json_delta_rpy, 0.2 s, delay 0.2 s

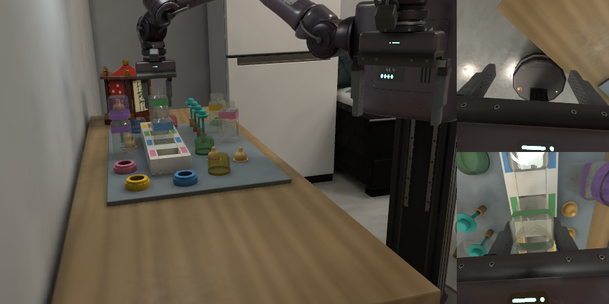R 343 -626 145, 0 1 -100, 81 -59 0, 54. L 502 103 230, 0 0 -100, 0 -100 0, 110. Base. Camera 1180 332 384, -73 -61 -30, -63 77 -3

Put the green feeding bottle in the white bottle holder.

{"right": {"grip": 0.43}}
